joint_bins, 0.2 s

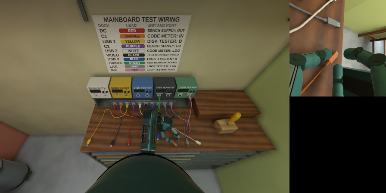R joints 5 9 99 -40 -92 164, 366 -187 48, -52 -57 -63, -85 35 39, 25, tips 0 -21 153, 18 10 152, -18 11 152. Torso joints 722. Base. Head 0 50. Camera 107 0 763, 64 0 -77, 0 -100 0

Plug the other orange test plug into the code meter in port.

125 126 122 126 132 137 44 128 128 128 128 128 128 128 128 128 128 128 128 128 128 128
